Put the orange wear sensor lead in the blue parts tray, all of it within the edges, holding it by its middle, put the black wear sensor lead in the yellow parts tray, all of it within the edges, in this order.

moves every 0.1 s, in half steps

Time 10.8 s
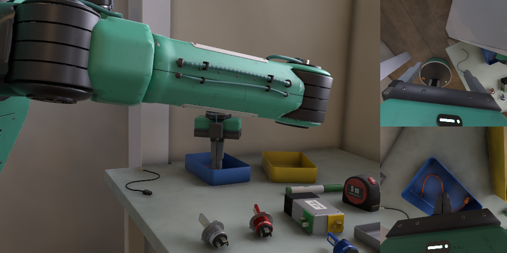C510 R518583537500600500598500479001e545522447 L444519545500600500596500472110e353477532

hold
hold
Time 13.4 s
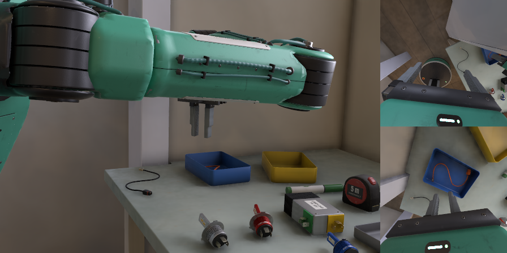C510 R508560533501600501587500450025e546514448 L444519545500600500596500472110e353477532

R396500463498538501500e489504520
R393502463498538501504
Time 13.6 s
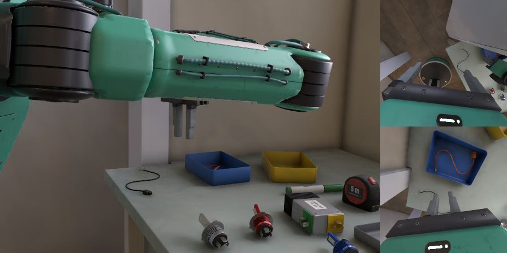C510 R495560529501600501577500436029e545515450 L444519545500600500596500472110e353477532

R395506464500540500500
R400514465500540500500
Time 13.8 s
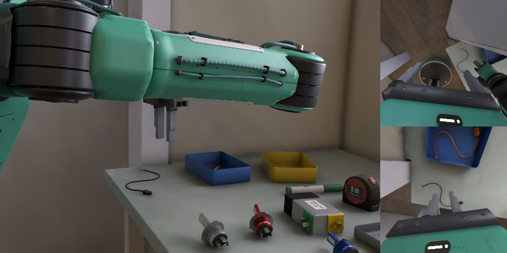C510 R484561525501600501566500425029e543516453 L444519545500600500596500472110e353477532

R417530472501540502500
R436546479500538503500
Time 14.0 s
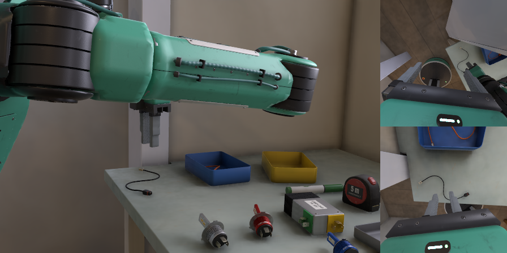C510 R476565522501600501555500417029e541518455 L444519545500600500596500472110e353477532

R461556486498534501500
R481552493500526500500
